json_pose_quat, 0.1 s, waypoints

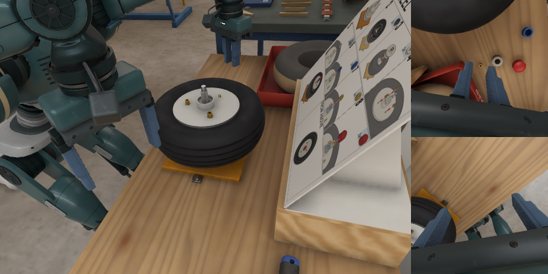R 460 -311 255, 1 0 -100, -50 -87 -1, 97. L 496 179 163, 0 -1 -100, -82 57 0, 22. Base. Camera 685 -541 529, -29 70 -65, 95 30 -10
{"right": {"position": [0.460, -0.311, 0.255], "rotation": [0.002, -0.966, 0.258, -0.004], "gripper": 0.097}, "left": {"position": [0.496, 0.179, 0.163], "rotation": [0.002, 0.462, -0.887, 0.003], "gripper": 0.022}, "base": [0.000, 0.000, 0.000]}

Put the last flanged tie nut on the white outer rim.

{"right": {"position": [0.460, -0.311, 0.256]}, "left": {"position": [0.509, 0.218, 0.143], "rotation": [0.002, 0.596, -0.803, 0.003]}}
